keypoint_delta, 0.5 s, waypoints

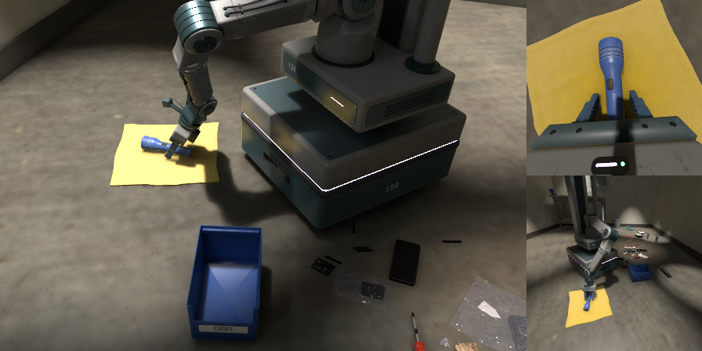R -256 979 1317, -47 88 12, 24 0 97, 55. Camera 1000, 2 63 77, 100 -3 0

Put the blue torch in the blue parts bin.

R500501500505499520495499480
